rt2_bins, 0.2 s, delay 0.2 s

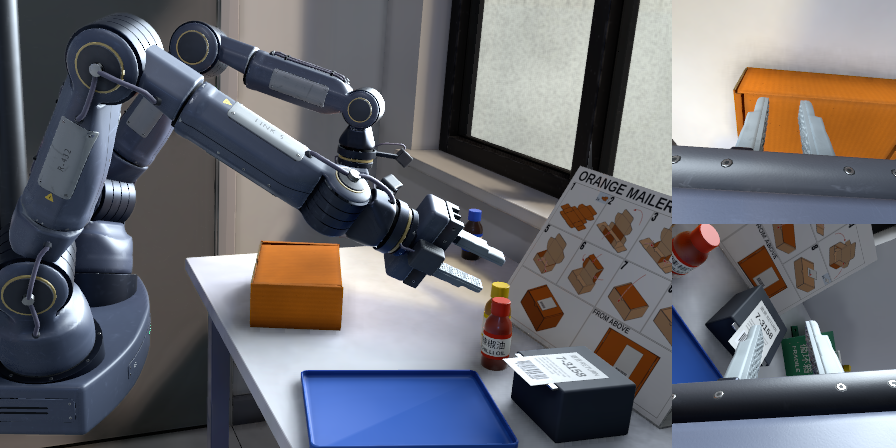R 669 -299 998, 90 10 -42, 43 -29 86, 40. L 524 116 926, -9 1 -100, -5 -100 0, 28. Base. Camera 389 -1244 1328, 8 96 -28, 100 -7 5

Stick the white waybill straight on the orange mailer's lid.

0 125 115 120 111 127 142 163 128 128 128 128 128 128 190 128 128 128
